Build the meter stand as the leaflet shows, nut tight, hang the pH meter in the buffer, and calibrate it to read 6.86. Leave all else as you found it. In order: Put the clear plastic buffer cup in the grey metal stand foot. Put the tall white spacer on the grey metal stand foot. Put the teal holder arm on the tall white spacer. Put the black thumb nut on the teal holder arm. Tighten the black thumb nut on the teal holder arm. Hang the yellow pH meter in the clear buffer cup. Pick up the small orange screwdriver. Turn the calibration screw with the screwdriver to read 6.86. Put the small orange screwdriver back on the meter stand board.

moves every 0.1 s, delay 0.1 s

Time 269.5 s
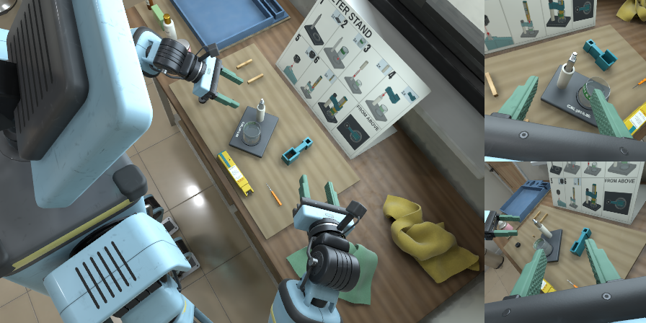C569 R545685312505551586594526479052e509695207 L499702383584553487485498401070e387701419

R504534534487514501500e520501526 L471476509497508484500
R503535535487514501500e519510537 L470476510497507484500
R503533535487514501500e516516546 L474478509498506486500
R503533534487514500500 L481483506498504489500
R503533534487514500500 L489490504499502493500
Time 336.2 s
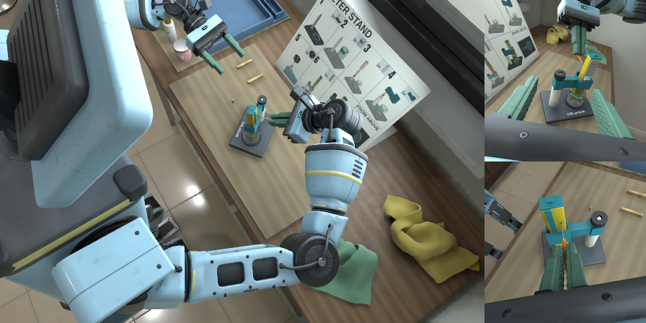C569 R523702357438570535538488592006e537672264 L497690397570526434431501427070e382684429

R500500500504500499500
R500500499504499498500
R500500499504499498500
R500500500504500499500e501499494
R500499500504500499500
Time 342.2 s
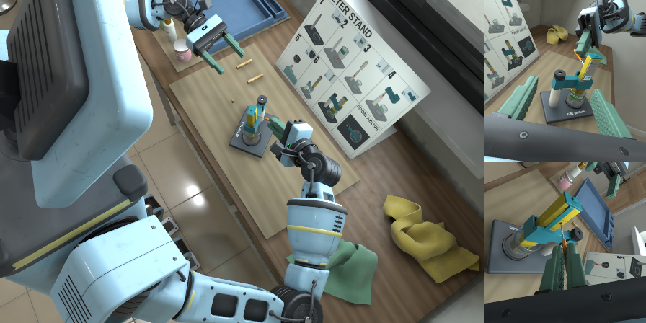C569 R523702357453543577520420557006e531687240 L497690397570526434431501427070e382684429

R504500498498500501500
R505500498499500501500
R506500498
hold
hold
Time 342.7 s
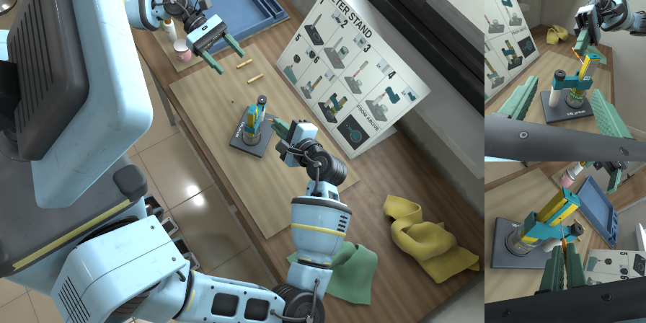C569 R525702356453544576521422559006e531686240 L497690397570526434431501427070e382684429

hold
hold
hold
hold
hold
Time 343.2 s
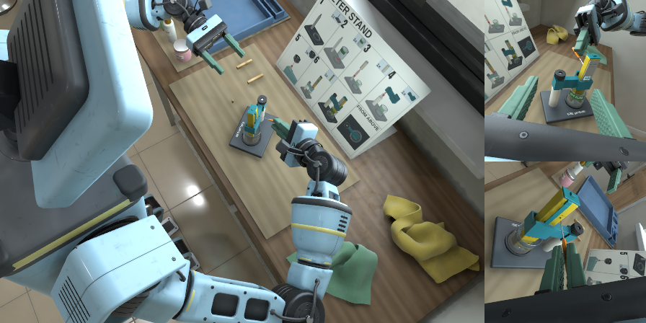C569 R525702356453544576521422559006e531686240 L497690397570526434431501427070e382684429

hold
hold
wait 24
R499500501
R498500501499500500500
R497500502
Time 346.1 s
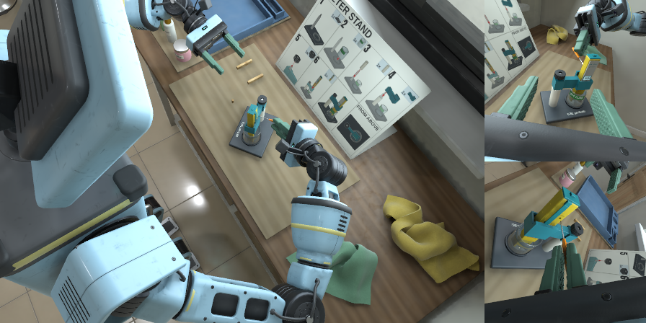C569 R525702356453545576521422559006e531686240 L497690397570526434431501427070e382684429

R497501502499500500500
R497501501
R497500501
R497500501
R497500501
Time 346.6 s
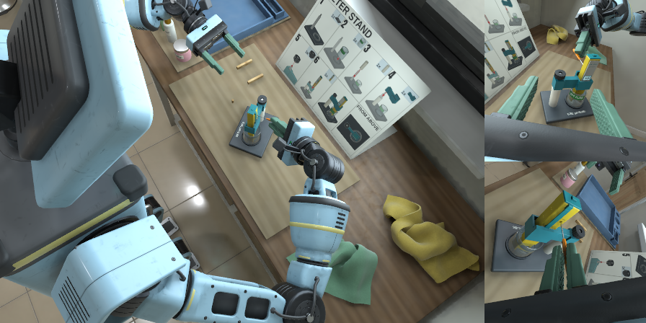C569 R523702357453546575521423560006e531686241 L497690397570526434431501427070e382684429

hold
hold
hold
R500499501
hold
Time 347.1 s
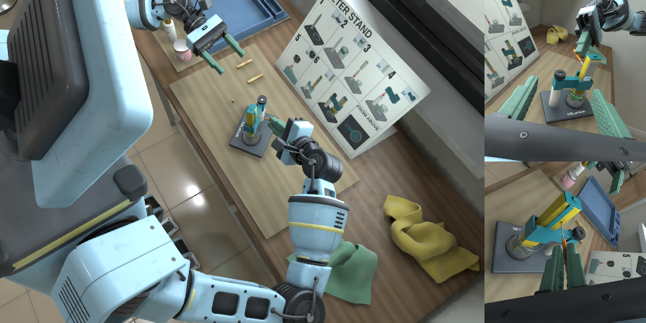C569 R523702357453546575521423560006e531686241 L497690397570526434431501427070e382684429

R500499500
hold
hold
hold
hold
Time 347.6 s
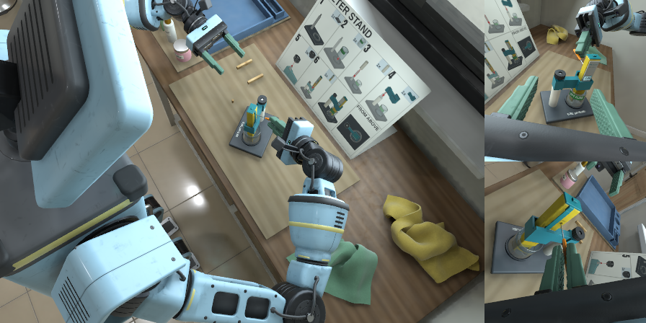C569 R523702357453546575521423560006e531686241 L497690397570526434431501427070e382684429

hold
hold
R502500499
R505500498
R506500498
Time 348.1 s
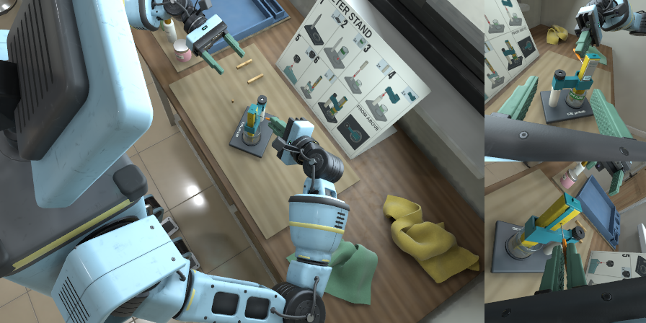C569 R524702357453546575521423560006e531686241 L497690397570526434431501427070e382684429

R506500498
hold
hold
hold
R508500496
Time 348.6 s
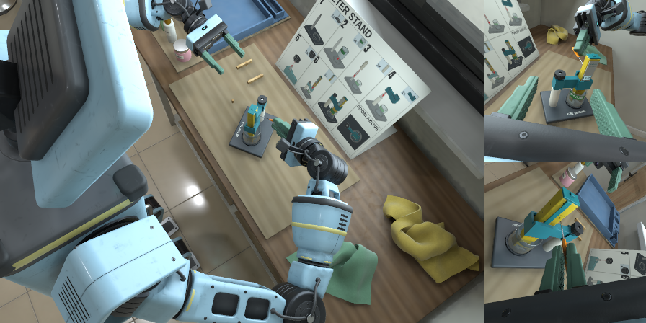C569 R525702356453546575521423560006e531686241 L497690397570526434431501427070e382684429

R515501491499501501500
R513508484494504505500
R506515478490507509500
R501518476488508511500
R498519476488508511500e498492480
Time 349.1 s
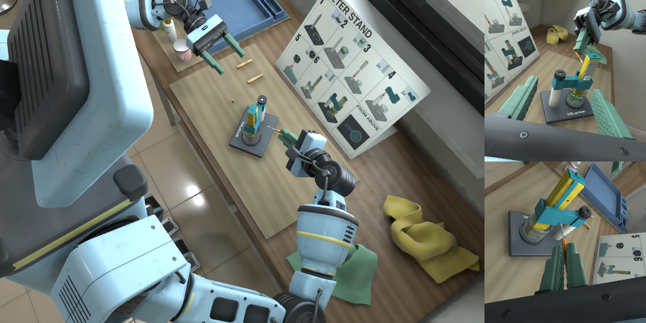C569 R530707347454550573535434567006e531684233 L497690397570526434431501427070e382684429

R498520477488509510500
R499519477488509510500
R499519476487509511500
R498519476487510510500
R498519477488510510500
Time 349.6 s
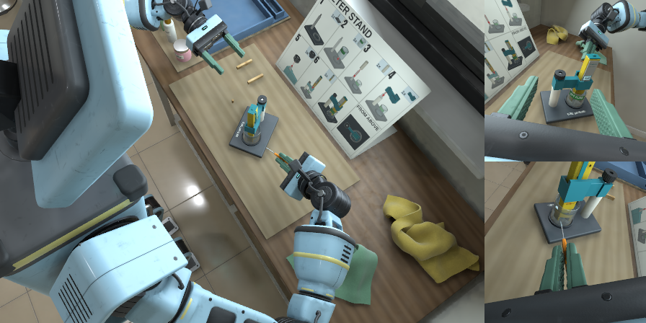C569 R529718334456558569558460571006e529680223 L497690397570526434431501427070e382684429

R499519477489510510500
R499519477489511509500
R498519476488511509500
R498519476488511510500
R499519478489510509500
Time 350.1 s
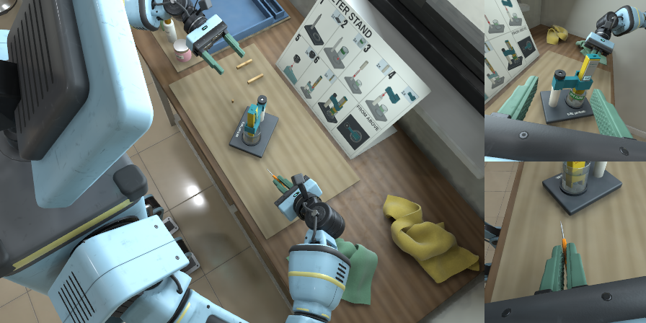C569 R528728321459565564577488562006e526676214 L497690397570526434431501427070e382684429

R499521481491509507500
R499522486493507505500
R500517493
R500511498
hold
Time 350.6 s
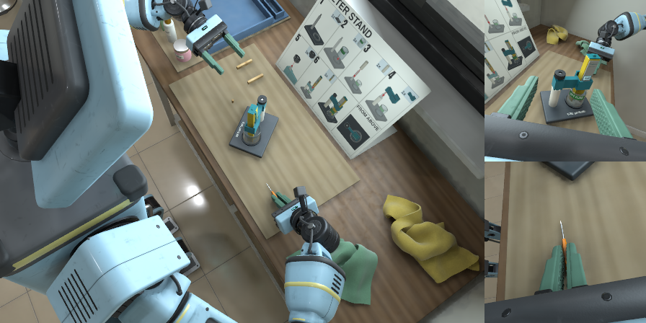C569 R528738314460568561584500555006e524677212 L497690397570526434431501427070e382684429

hold
hold
R500500500
hold
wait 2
R500500500500500500518
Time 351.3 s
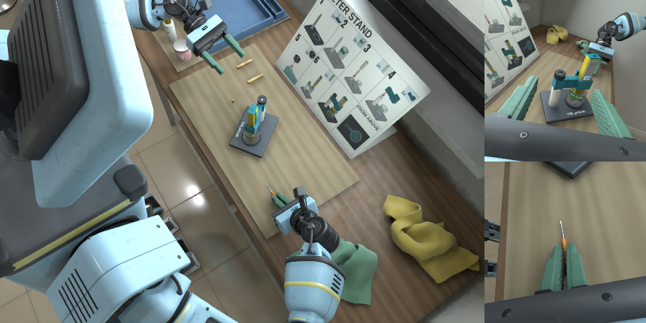C569 R528738314460568561584500555006e524677212 L497690397570526434431501427070e382684429

hold
hold
hold
L500500500499500500540
R501493500
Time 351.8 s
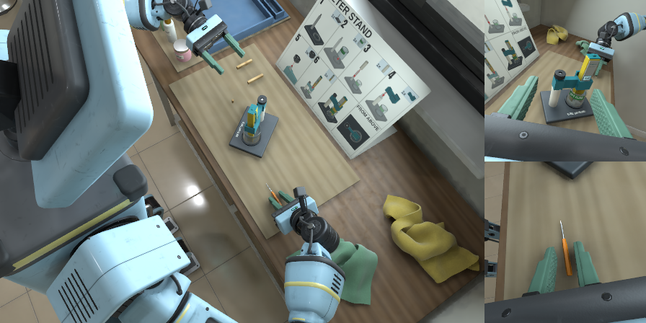C569 R528738314460568561584500555024e524677212 L497690397570526434431501427070e382684429

R502484501500500500540
R510472501500500500540
R520463502500500500540
R528459503500500500540
R530460504500500500540
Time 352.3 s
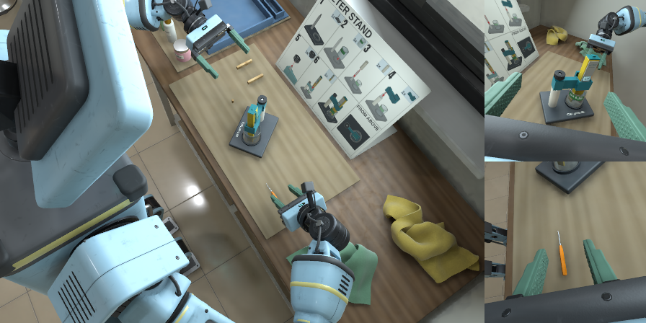C569 R534724315460569561584500555062e526672212 L497690397570526434431500427110e382684429

R525468503500500500540
R519477502
R510488501
R504496500
hold
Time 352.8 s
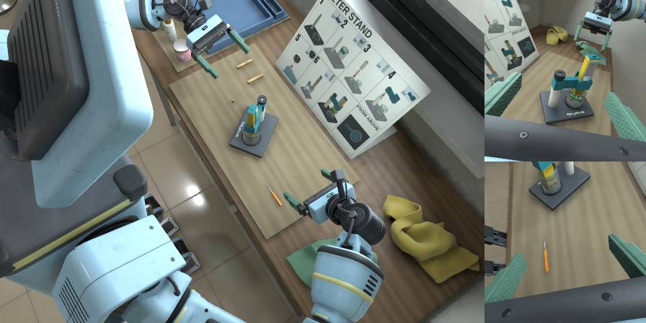C569 R545711316460569561584500555110e528670215 L497690397570526434431500427110e382684429

R500500500
hold
hold
hold
hold
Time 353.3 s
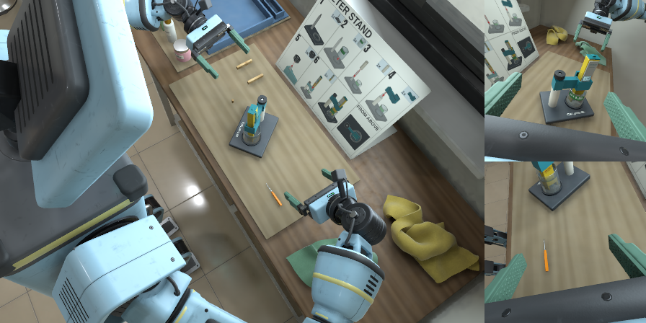C569 R545711316460569561584500555110e528670215 L497690397570526434431500427110e382684429

hold
hold
hold
hold
hold
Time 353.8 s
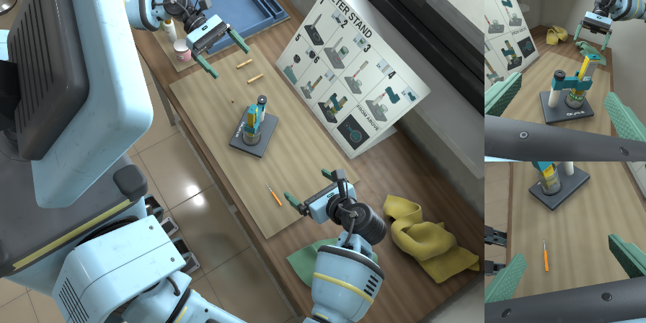C569 R545711316460569561584500555110e528670215 L497690397570526434431500427110e382684429

done
